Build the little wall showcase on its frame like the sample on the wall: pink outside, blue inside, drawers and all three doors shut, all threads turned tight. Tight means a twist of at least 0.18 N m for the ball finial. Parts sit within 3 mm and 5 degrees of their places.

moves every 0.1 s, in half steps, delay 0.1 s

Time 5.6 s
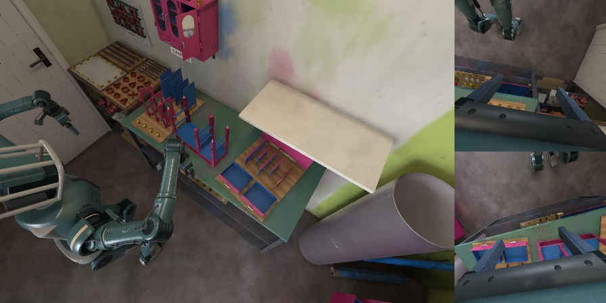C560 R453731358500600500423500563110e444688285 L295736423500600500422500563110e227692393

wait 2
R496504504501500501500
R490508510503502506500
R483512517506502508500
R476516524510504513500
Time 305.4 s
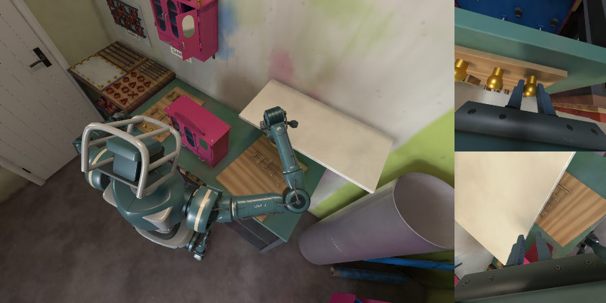C560 R553695393515591539510538408022e563679308 L352802491545565561420499560025e327728392

L545426478494518496500
L559422471493524494500
L570422466490528492500
L572420465490528493500
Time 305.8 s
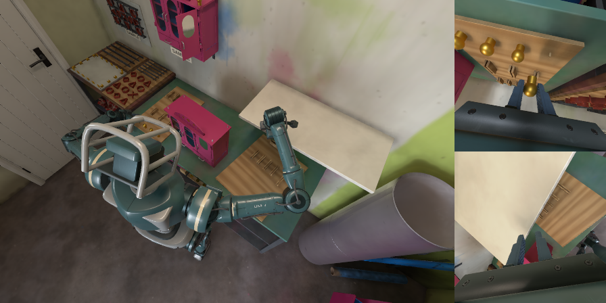C560 R553695393515591539510538408022e563679308 L362784486554566552428504570025e320716390

L573418467493528494500
L571420468496528495500
L569418469498528496500
L570418471501526497500
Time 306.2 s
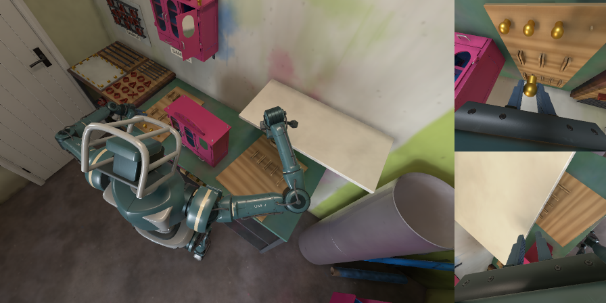C560 R553695393515591539510538408022e563679308 L376769480565566538442510581025e318712390

L568418471501526497500
L568418471501526497500e508488514
L568418471502524499500e509486516
L570418471504524500500
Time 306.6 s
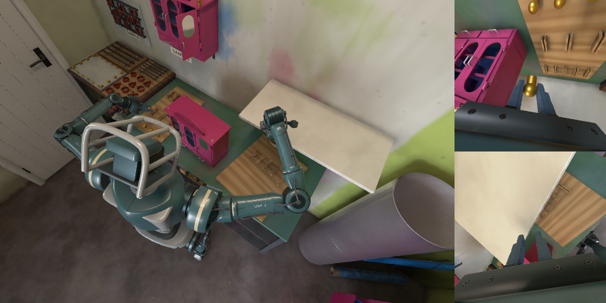C560 R553695393515591539510538408022e563679308 L391751473572565525459510591025e319709392

L570420471506524499500
L570422471506524499500
L570424471506522499500
L571422472507520501500
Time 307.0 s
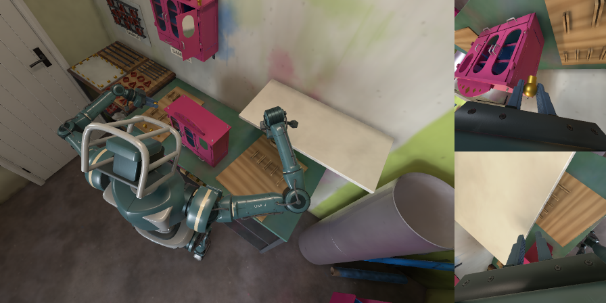C560 R553695393515591539510538408022e563679308 L408732466575564513478506597025e324708399

L571430472509518500500
L561462475509516500500
L546498481507514501500
L526524490
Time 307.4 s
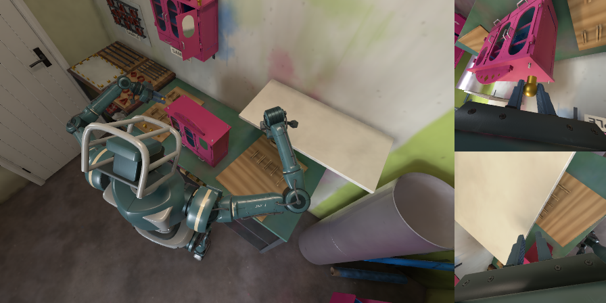C560 R553695393515591539510538408022e563679308 L421721461576564508490500599025e330707404

L507534497
L497524499
L498508501
L500500500
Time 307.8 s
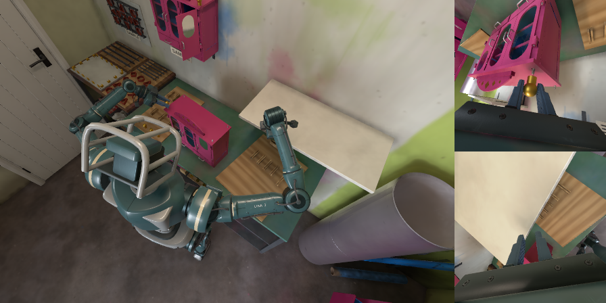C560 R553695393515591539510538408022e563679308 L424726460576564506493499600025e331710404

hold
hold
L500506500
L503510501e497496499
Re499496498 L503512501
